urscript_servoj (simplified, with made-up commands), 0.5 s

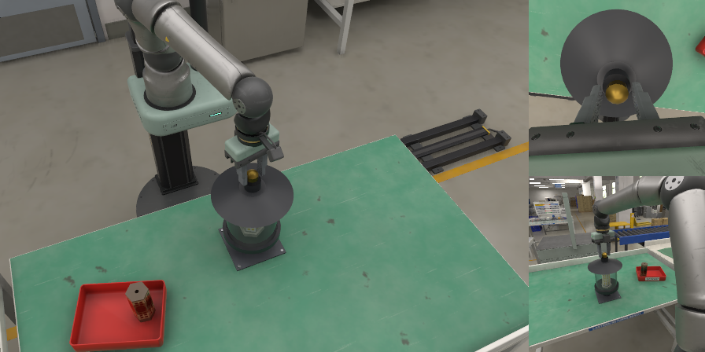R joints 26 34 48 81 -26 75 -170, 600 48 277, 0 0 -100, 23 -97 0, 40. Torso joints 467. Camera 1243 -228 1087, -59 28 -76, 41 91 2
servoj([0.4487, 0.6013, 0.8313, 1.4154, -0.4489, 1.3177, -2.9670])
rq_move(163)
set_torso([0.467])

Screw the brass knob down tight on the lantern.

servoj([0.4215, 0.5860, 0.7830, 1.4148, -0.4190, 1.3091, -2.7865])
rq_move(255)
